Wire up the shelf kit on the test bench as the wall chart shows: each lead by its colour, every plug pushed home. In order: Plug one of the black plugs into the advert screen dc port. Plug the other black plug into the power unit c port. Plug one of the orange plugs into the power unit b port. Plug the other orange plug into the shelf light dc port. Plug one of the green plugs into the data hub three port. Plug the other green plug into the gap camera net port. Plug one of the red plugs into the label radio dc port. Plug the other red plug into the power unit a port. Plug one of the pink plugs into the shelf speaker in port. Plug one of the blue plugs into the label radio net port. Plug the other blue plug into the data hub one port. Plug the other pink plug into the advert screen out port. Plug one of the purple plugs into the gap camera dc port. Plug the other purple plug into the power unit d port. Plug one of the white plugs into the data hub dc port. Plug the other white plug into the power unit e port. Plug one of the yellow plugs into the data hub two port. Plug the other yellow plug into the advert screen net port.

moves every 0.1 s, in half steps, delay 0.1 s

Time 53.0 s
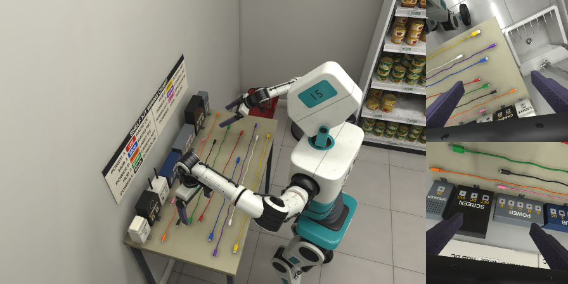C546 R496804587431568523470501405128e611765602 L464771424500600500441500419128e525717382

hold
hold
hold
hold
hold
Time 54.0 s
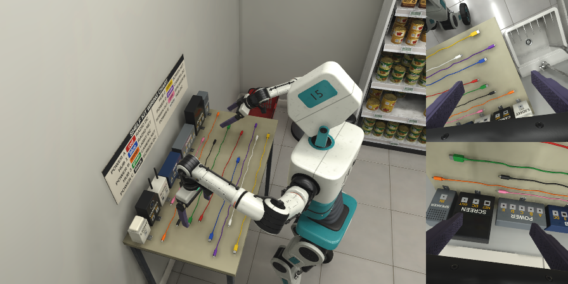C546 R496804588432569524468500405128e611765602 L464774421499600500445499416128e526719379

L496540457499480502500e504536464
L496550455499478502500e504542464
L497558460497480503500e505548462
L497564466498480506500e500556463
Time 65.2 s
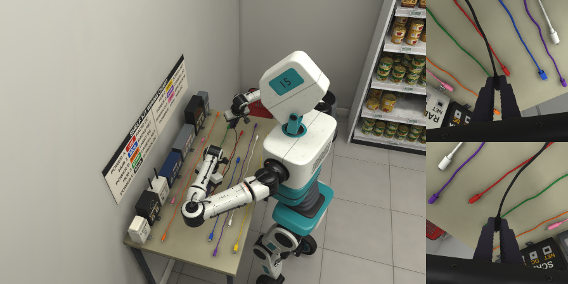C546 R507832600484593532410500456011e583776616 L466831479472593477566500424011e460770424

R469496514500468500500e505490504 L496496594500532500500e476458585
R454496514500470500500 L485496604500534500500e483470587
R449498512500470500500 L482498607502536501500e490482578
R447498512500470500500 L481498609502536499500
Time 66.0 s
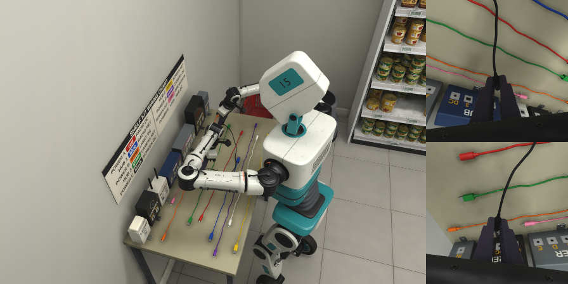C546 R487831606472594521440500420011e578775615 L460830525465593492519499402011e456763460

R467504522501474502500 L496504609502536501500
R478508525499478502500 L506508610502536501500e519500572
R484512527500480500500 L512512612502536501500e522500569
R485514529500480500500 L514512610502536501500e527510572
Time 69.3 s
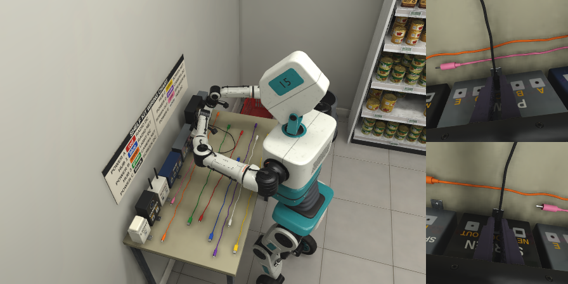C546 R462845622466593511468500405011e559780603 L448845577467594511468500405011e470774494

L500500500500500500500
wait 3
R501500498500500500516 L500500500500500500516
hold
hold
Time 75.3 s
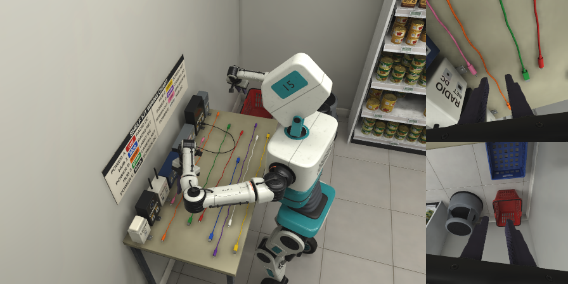C546 R520833675521586546413494550032e575774614 L442834477482593468586499449032e467766425

B477499565
R498500499 B479499561
R500500500 B482499551
B487499537
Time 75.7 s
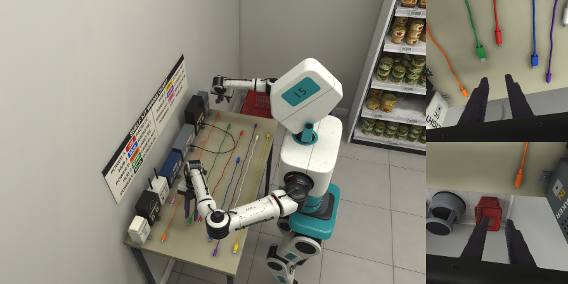C546 R495833655512586549406494533032e560774606 L454834447488593466594500465032e489766400

R501502502 L499500504 B493500520
R503502505
L499500504
R501502502
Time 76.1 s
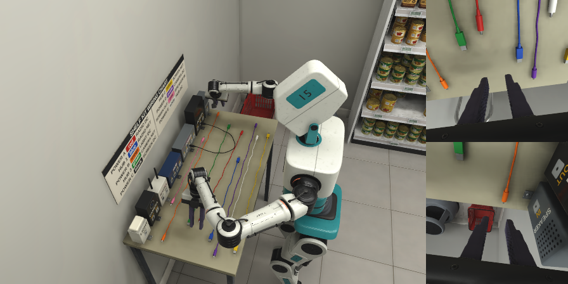C546 R491833651511586550405494530032e558774604 L457834442489593465595500469032e493766396

hold
hold
hold
hold
L485490500
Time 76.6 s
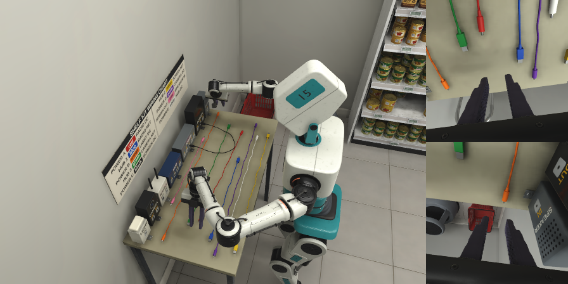C546 R491833651510586549405494530032e558774604 L457834442489593465595499469032e493766396

L465480498
L434480498
L409488499
L394494499502498501500
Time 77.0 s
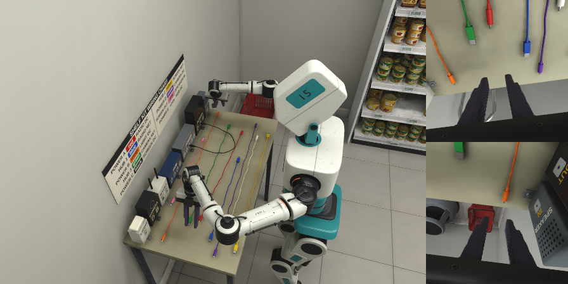C546 R491833651510586550405494530032e558774604 L447830442489593465595499469032e491765401

L390502498
L397518497e485504566
L409532497499500504500
L434534498
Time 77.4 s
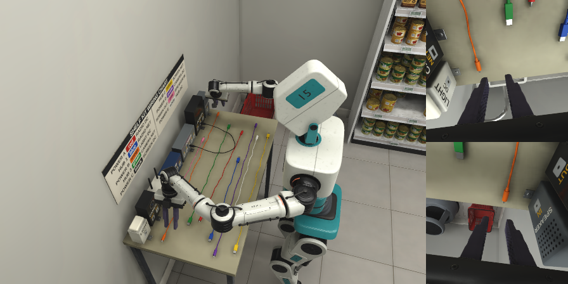C546 R491833651510586550405494530032e558774604 L425832441490593466596499470032e487766417

L463528500
L481516501
L494506500
hold
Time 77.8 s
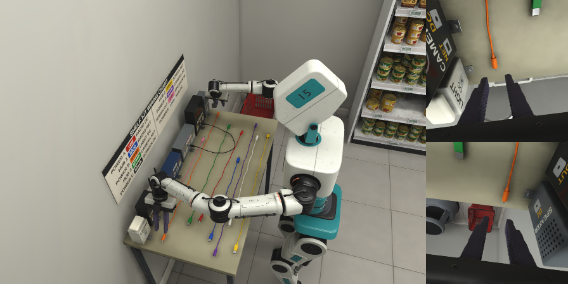C546 R491833651510586550405494530032e558774604 L417837440490593465596500470032e487769422

hold
R490528499499500498497 L500528500502500501497
R477556500 L499552502
R475566499499502498500 L498556499500502500500
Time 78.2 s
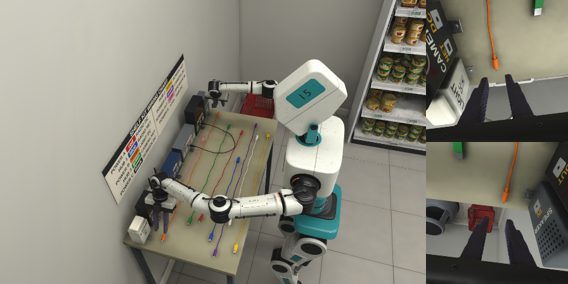C546 R490837651511587549405496530032e554777601 L418841441489593466595500470032e487772422

R482558499499502498500 L498542501
R490542499 L500528500
R496526501 L500522500
R499520502 L500520500
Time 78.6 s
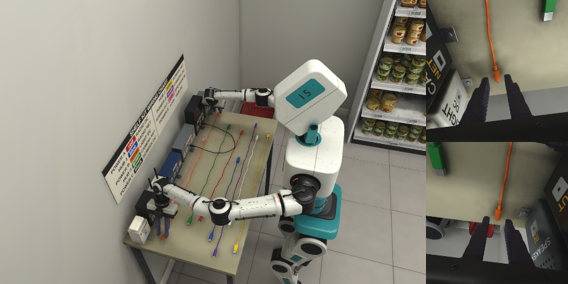C546 R486848651513587548405497531029e547781594 L417849441489593466595500469029e487775423

R500520500 L500518500
R498518499 L500514500
R498512499 L500512500
R500506500
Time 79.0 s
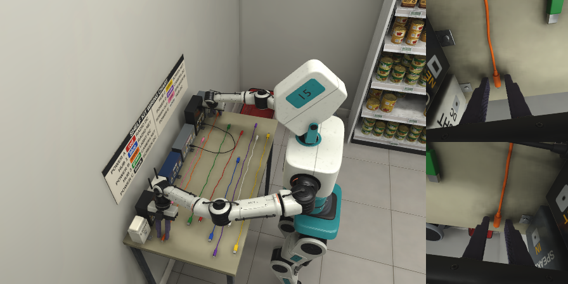C546 R486852651513587548405497531029e547782593 L417853441489593466595500469029e487777424

hold
R500500500500500500471 L500500500500500500471
hold
hold
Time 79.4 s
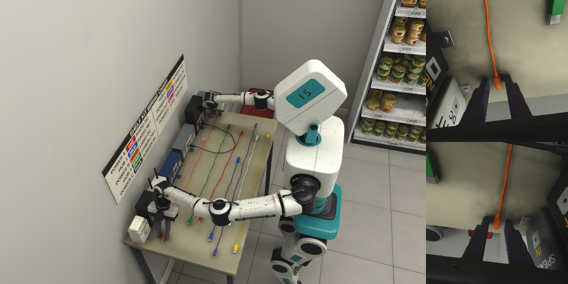C546 R486853651513587548405497531021e547783593 L417853441489593466595500469029e487777424

hold
hold
hold
hold
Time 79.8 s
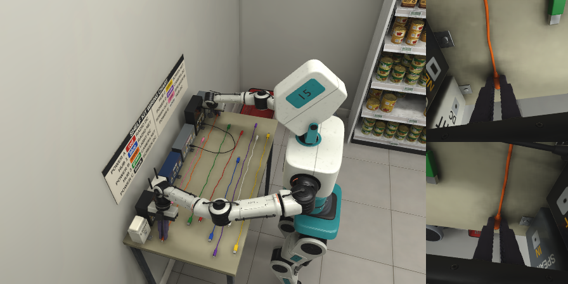C546 R486853651513587548405497531011e547783593 L417853441489593466595500469011e487777424

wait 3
R502502501
hold
hold
R507488498 L506488500
R514472496 L511472497
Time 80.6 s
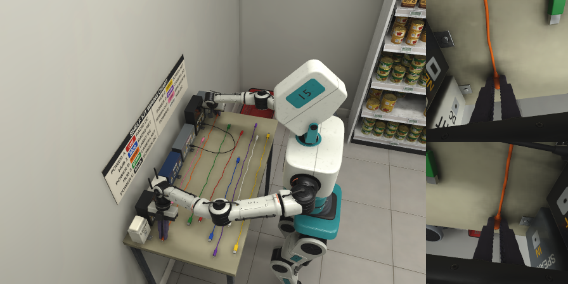C546 R486852651513587548405497531011e548782595 L418853441489593466595500469011e487777423

R527452491 L513450498e499468475
R546440484500500500500 L510436501
R567440476e581470565 L508436502
R584446468 L505446506501502498500
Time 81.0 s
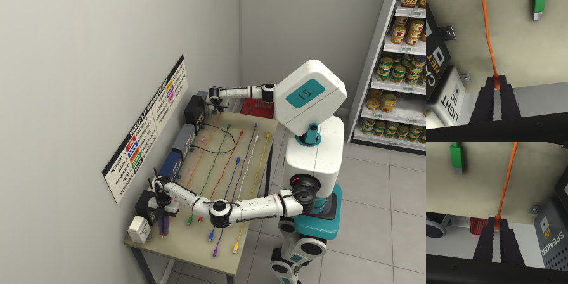C546 R496840648512586549405496530011e562778607 L420840441488593466595501469011e487770418

R595458461 L501458504500504500500
R598468457 L499468504500504500500
R601478454499500498500 L499478502500504500500
R601482452499498498500 L499482502500506500500
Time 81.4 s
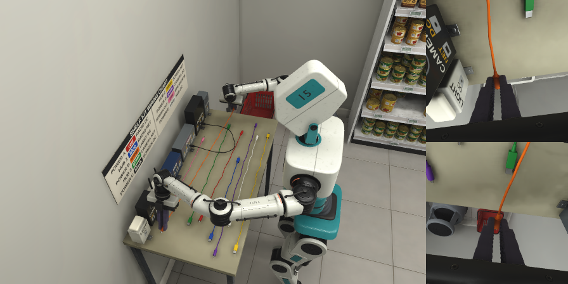C546 R517833639512586549405496530011e583775616 L420833442488593467594500466011e487767418

R600486450499494498500 L500486500500508500500
R597490445499490498500 L501492498500508500500
R592494441499486498500 L500498500500508500500
R582496440499482498500 L500500500500510500500
